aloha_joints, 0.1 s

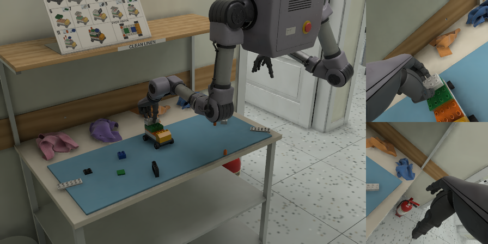R joints -26 19 140 9 -75 15, 330 -310 237, 0 0 -100, 100 0 0, 96, tips 15 -12 123, 26 105 124, 5 106 125, -16 106 122, -40 102 103. L joints -5 4 102 5 -60 0, 457 290 113, 0 -1 -100, -100 2 0, 25, tips 15 -26 124, 22 -67 125, 5 -67 125, -12 -43 55, -27 -36 54. Torso joints 603. Base. Camera -990 1187 935, 72 -54 -44, -60 -80 -1
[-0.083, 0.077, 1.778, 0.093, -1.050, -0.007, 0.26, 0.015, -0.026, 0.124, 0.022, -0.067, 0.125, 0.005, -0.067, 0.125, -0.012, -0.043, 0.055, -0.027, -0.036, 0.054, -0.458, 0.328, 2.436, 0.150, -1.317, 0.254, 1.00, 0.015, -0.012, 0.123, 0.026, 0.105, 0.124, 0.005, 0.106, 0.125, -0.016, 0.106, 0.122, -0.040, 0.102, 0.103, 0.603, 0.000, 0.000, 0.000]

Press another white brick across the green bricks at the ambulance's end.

[-0.082, 0.080, 1.772, 0.098, -1.044, -0.008, 0.11, 0.019, -0.061, 0.110, 0.020, -0.048, 0.119, 0.005, -0.049, 0.118, -0.012, -0.043, 0.055, -0.027, -0.036, 0.054, -0.458, 0.327, 2.436, 0.149, -1.318, 0.253, 1.00, 0.015, -0.012, 0.123, 0.026, 0.105, 0.124, 0.005, 0.106, 0.125, -0.016, 0.106, 0.122, -0.040, 0.102, 0.103, 0.603, 0.000, 0.000, 0.000]
